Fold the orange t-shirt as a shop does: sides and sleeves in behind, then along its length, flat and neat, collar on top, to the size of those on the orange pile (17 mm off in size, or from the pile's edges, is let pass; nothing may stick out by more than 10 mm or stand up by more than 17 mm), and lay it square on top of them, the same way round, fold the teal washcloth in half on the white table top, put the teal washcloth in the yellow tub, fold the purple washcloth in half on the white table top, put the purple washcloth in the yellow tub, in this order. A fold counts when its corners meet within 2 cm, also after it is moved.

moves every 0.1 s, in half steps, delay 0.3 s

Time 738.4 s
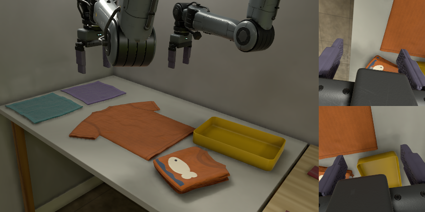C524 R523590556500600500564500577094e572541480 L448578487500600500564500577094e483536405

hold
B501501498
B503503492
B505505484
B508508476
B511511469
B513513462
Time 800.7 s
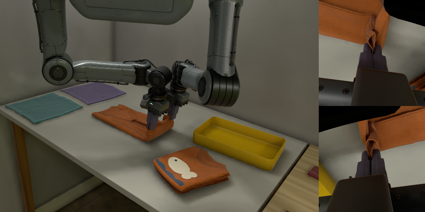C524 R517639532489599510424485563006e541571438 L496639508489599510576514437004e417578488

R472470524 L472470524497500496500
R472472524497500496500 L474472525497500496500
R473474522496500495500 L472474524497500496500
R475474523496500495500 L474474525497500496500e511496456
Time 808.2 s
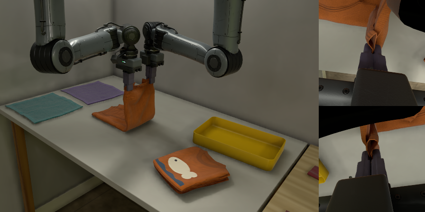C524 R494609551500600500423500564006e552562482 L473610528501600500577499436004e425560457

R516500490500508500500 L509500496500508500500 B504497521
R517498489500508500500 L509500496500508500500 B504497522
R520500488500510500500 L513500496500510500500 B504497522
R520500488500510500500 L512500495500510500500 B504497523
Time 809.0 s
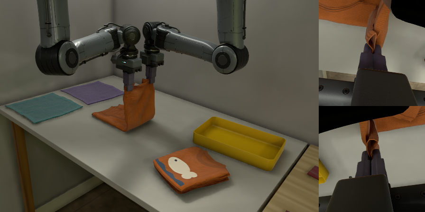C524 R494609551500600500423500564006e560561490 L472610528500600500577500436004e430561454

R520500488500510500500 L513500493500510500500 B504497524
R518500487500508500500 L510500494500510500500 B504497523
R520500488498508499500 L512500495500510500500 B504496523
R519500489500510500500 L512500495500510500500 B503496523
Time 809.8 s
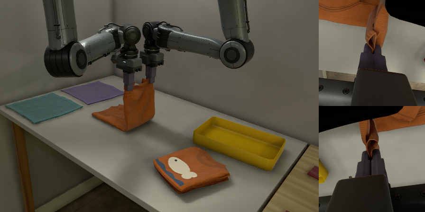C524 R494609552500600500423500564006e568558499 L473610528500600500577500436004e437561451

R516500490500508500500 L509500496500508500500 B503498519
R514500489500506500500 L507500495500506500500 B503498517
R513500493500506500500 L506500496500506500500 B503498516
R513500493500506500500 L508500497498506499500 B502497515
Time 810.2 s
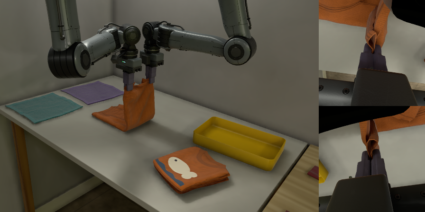C524 R494609552500600500423500564006e571556504 L473610528501600500577500436004e439561450

R511500492500506500500 L508500497498506499500 B502498514
R510500494 L508500497500504500500 B502498512
R507500495500504500500 L504500497500504500500 B502498510
R507500495 L503500499500504500500 B502499509
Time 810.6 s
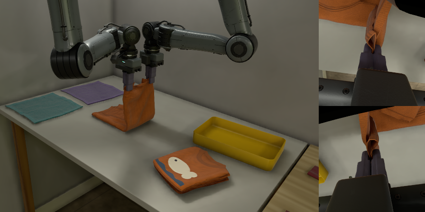C524 R494609551500600500423499564006e572555507 L472610528501600500577500436004e441561449

R506500496498504499500 L505500498 B501499507
R504500497 L501500498500502500500 B501499505
L503500499 B501500504
R503498499
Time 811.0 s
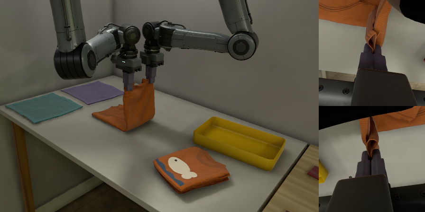C524 R494609552500600501423500564006e574554510 L473610528501600500577499436004e443561449

hold
hold
hold
hold
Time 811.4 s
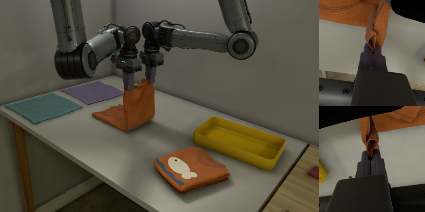C524 R494609552500600500423500564006e574554511 L472610528501600500577500436004e443561449

hold
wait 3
Le489502499
Le475502496
Le468502497
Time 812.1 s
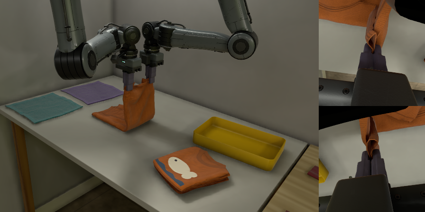C524 R494609551500600500423500564006e574554511 L472610528501600500577500436004e443561449

Le467502499
Le469502500
Le472502502
R499500502 L499500502
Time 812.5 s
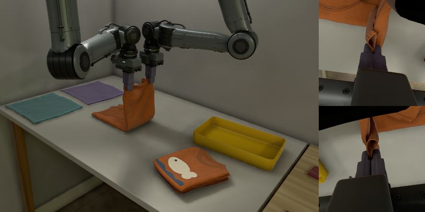C524 R494609551500600500423500564006e574554511 L472610528500600500577499436004e437561448

R496500503 L496500503
R493500505 L493500505
R488500510498500499500 L489500508498500499500
R484500514 L485500512
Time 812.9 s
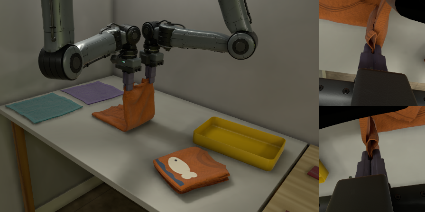C524 R493609552500600500423500564006e574554511 L472610528501600500577500436004e433562449

R482502518499500497500 L480500517498500499500
R478504520 L477502519499500497500
R472504524499500497500 L475502523499500497500e512502508
R472506524497500496500 L472502524496500498500e512502513
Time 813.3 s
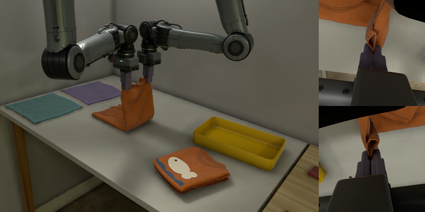C524 R491609554501600499423501564006e570556512 L469610530501600499577499436004e435562449

R471508526497500496500 L470504527496500498500
R471510526497500496500 L471510526497500496500
R472514524497500496500 L472516524497500496500
R472518524497500496500 L473518522497500496500
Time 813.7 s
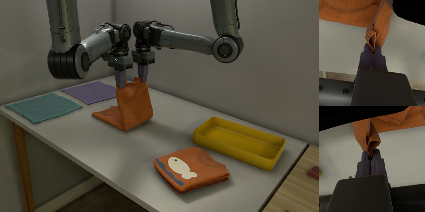C524 R485610559503600498423504564006e562559516 L463610536503600497577496436004e438562451

R472520524497500496500 L473520522497500496500
R473520522496500498500 L473522522497500496500
R476520521496500498490 L475522523497500496500
R477522519497500496500 L478522520497500496500
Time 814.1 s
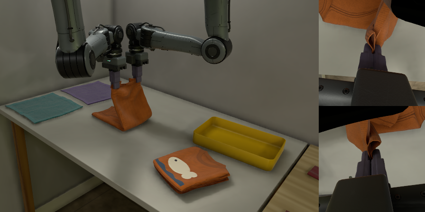C524 R479614565506600495423508563006e553562520 L457614541506600495577492436004e441562455

R477524522497500496500 L478524520497500496500
R478526520497500496500 L477526519497500496500
R477528518497502496500 L477528518497500496500
R480530517497500496500 L480530517497500496500
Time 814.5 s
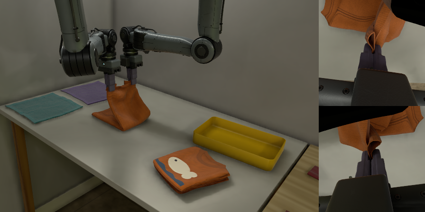C524 R473619569509599493423511563006e544563523 L452619546509599493576488437004e443562460

R480530517497500496500 L480530517497500496500
R483532516497500496500 L481530515497500496500
R481532515496500495500 L481532515496500495500
R483532516496500495500 L484532514496500495500
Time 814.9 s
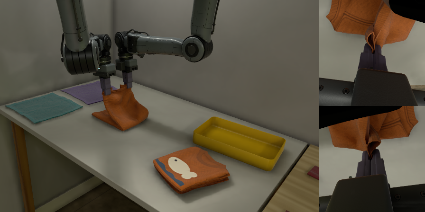C524 R468626574512599490424516563005e534563527 L447626550512599490576484437004e442562467

R483532516498500495500 L486532515497500496500
R486534513498500495500 L485534512496500495500
R486534511496500495500 L486534511496500494500
R488534510496500495500 L487534512496500494500
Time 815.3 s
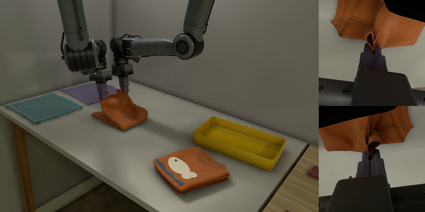C524 R464634577516598487425520562005e527562532 L443634553515598487575480437004e440562473

R491536509496500495500 L491536509497500496500
R493532505497500496500 L493532505497498496500
R495528504499500497500 L495528502
R497524501499500497500 L497522501498500499500
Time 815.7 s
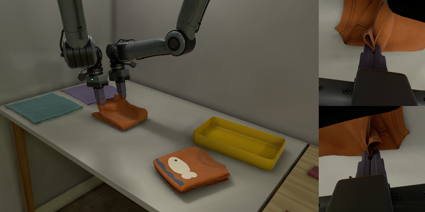C524 R461642580519597484425525562005e519560536 L440642556519597484574475438004e438561480

R499518502 L499518502498502499500
R499512502498500499500 L499512502499500497500
R500508500 L500508500
L500504500
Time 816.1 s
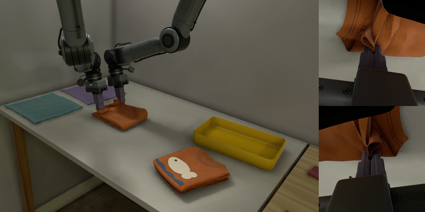C524 R461646580521596483426527561005e515559538 L439646556520596483574474439004e436561482

hold
hold
hold
hold
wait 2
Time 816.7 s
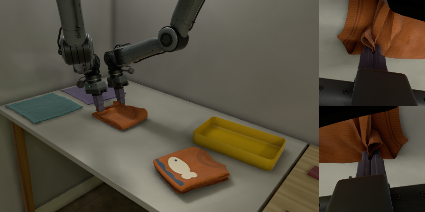C524 R461648580521596483426527561005e514558539 L439648556521596483574473439004e435560484

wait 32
R499500502502500501510 L499500502499500502510
R496498503503500504516 L496498503503500504517
R495498504504500505500 L494498504504500505500
R492500507505500507520 L493500505504500505524
R491502509507500508500 L490500511507500508500
R488502510507500508500 L487502512508500511500
R485502512508500511500 L484504510508500511500
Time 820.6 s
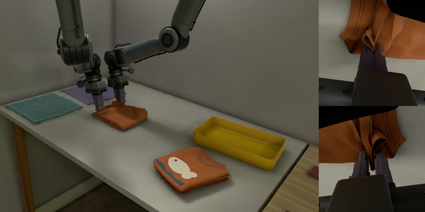C524 R460648581519597485425524562021e515559538 L439648557519597484575475438007e434561483

R480502517510500512500 L481502515508500511500
R478502520508500511500 L478500520511500510500
R477500519508500511500 L476500521509500509500
R475494519509500509500 L475496519507500508500
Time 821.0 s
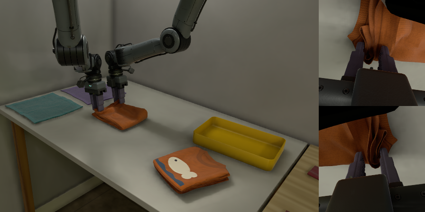C524 R456648583511599491424514563028e516559537 L435648559511599491576486437028e430561481

R478488516507500508500e491498495 L480488517507500508503
R488472510504500506500 L489470508505500507500
R500454500503500504504 L498454499504500505505
R511442492504500502500 L511444492503500504500
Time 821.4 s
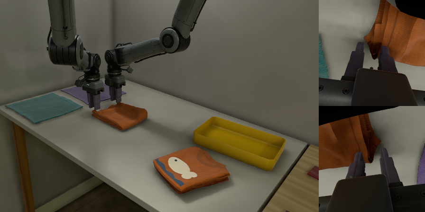C524 R451647588504600497423505563028e515559537 L430648564504600497577495437028e426561481

R519440485503500504507 L518438487501500503507
R534444473 L534442473
R550452460500500500510 L548454459500500500504
R556470452500500500500 L556472452
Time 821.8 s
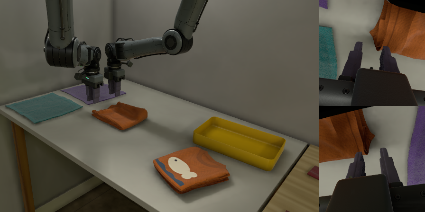C524 R451638588501600499423501564028e519560534 L430639564501600500577499436033e426562477

R556486452502500501504 L556486452501500503504
R555496454502500501500 L554494456503500504500
R552498455503500504503 L551498457503500504503
R548498459 L547500461503500504500
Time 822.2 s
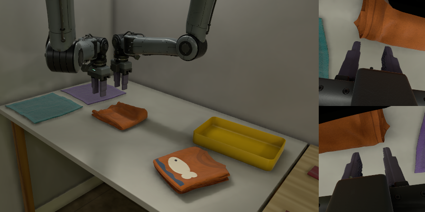C524 R461628580499600501423499564038e533563526 L440628556500600500577500436039e430563467

R542500465501500503500 L542500465
R532500473 L532500473502500501500
R523500481502500501500 L524500479
R512500490 L513500488
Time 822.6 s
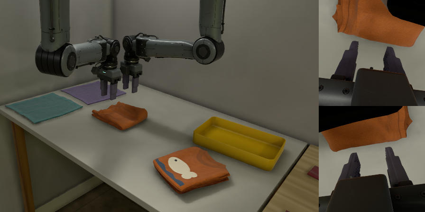C524 R472627570497600502423496564045e547562517 L451627546497600503577504437046e425563460

L504500497
R500500500
hold
R503502499 L503500499
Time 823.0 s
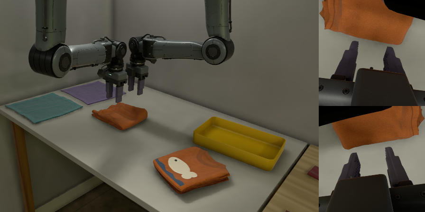C524 R477627566496600504423495564045e553561513 L457627542496600504577505437046e423562457

R508506493 L508504493501500503500
R517510484501500503503 L519510485
R532522473504500505500 L532520472503502504500
R541534465506500505500e534482450 L544530462505502507500
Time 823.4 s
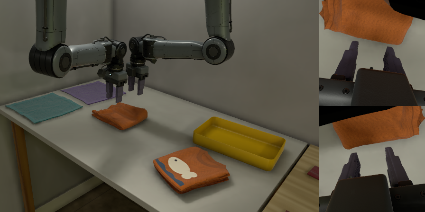C524 R478627566496600503423495564045e554561512 L457627542496600503577505437046e422562458

R541542465505500507500e525480443 L542542461507500508500
R532548469505500507500 L533550465505500507503
R524554479505500507500 L528554476504500505500
R519554485505500507500 L520554483504500505500
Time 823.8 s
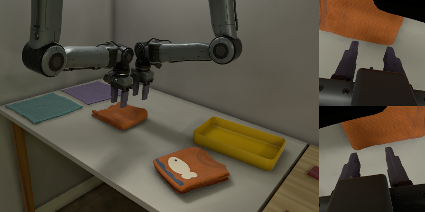C524 R485633559492600506423490563048e560557502 L465633535492599507576511436046e414561461

R510542489 L510544489504500505500
R503530495 L505532494
R500526500502500501500 L503526499
R500526500 L500526500
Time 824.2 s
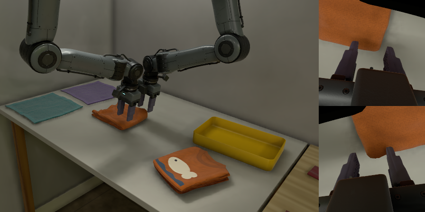C524 R490645555487599510424484563048e561555496 L470645530487599510576517437048e413561468

R500524500e487504498 L501524498
R502520501 L500520500
R500516500 L500514500
R500512500 L502512501
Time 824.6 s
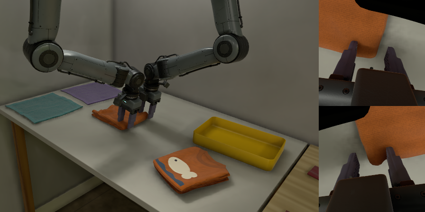C524 R490651554487599511424483563048e559556497 L470651529486598511576517437049e414561469

R500508500 L500508500
R500506500 L500504500
L498504499
L500502500
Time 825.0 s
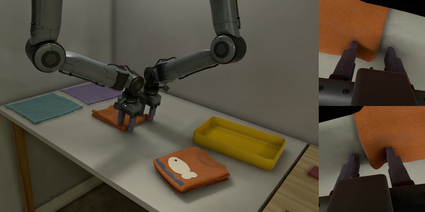C524 R490654554487599511424483563048e558556497 L470654530487598511576517437049e415561470

hold
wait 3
R500504500 L500502500
L500504500
L500504500
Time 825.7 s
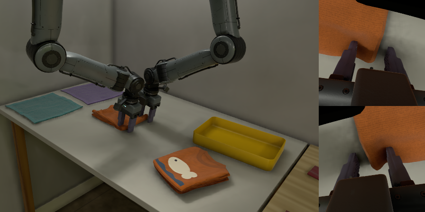C524 R490654555487599511424483563048e558556497 L470654530487598511576517437049e415562470

R500504500
hold
L498504499
R500504500
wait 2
R497504501502500501494 L497504501501500503494
R495504504503500504500 L494504504503500504500
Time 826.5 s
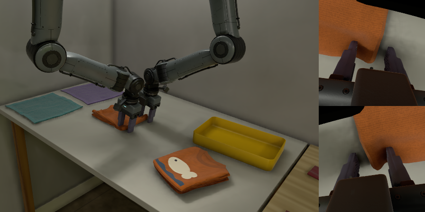C524 R490654555487599511424483563049e558556497 L470655530487599511576517437049e416562470

R493504505504500505488 L490504506504500505489
R489504508504500505500 L489502508504500506500
R492502507504500505495 L487502509504500506483
R492500507505500507500 L490502506506500505500
R494500504504500506493 L494500504504500505493
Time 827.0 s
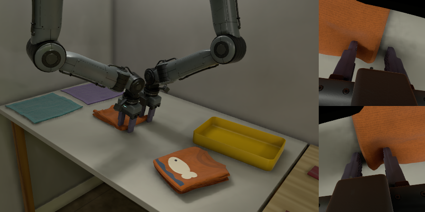C524 R490655555485598512424481563037e558556497 L470654530485598512575519437049e415561471

R496502503503500504500 L495500504504500505500
R495502504503500504495 L495502504504500505494
R495502504504500505500 L494502504503500504500
R495502504504500505493 L494502504502500505495
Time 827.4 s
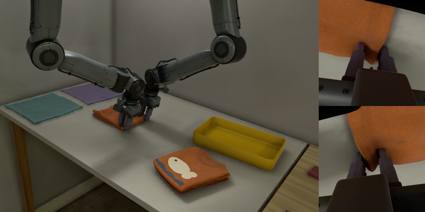C524 R488654556481597515425476562025e558556497 L468654531481597515574524438026e414561473

R495502504504500505500 L494504504504500506500
R498504504503500504494 L495504504504500505493
R497504501503500504500 L495502502503500504500
R499504502503500504494 L495504502503500504495
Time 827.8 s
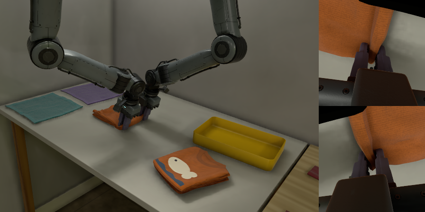C524 R487654557478596518426472561015e558556496 L467654532478596518573528438016e413560476

R499504502504500505500 L498504499503500504500
R501506498503500504495 L500504500503498504495
R501506498500500500495 L498504499501500503495
L497506501
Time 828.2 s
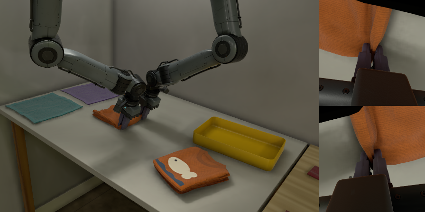C524 R486654558475595520427468560009e559555496 L466654533475595521572532439009e413560478

R502506496 L498506499
hold
hold
hold
